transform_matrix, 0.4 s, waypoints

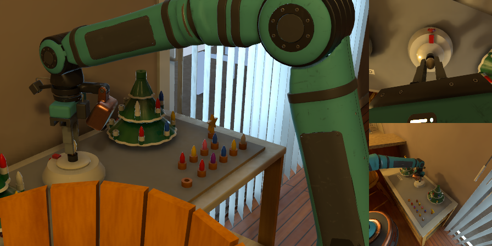R 734 237 93, 0 0 -100, 70 -71 0, 20. Camera -260 655 613, 73 -55 -40, -59 -80 2
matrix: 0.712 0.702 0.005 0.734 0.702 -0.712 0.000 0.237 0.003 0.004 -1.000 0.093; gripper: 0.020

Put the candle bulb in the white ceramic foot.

matrix: 0.713 0.701 0.002 0.734 0.701 -0.713 0.000 0.235 0.002 0.002 -1.000 0.093; gripper: 0.035
